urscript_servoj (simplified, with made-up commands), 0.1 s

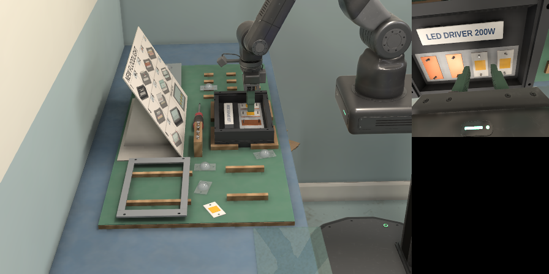R joints -11 43 108 0 29 11, 455 12 72, 0 0 -100, 0 -100 0, 40. Torso joints 526. Base. Camera 556 1758 932, 2 -87 -49, -100 -1 -3
servoj([-0.1955, 0.7512, 1.8823, -0.0007, 0.5059, 0.1911])
rq_move(162)
set_torso([0.526])
set_base([0.000, 0.000, 0.0000])

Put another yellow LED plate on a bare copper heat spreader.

servoj([-0.1770, 0.7186, 1.8734, -0.0001, 0.5489, 0.1725])
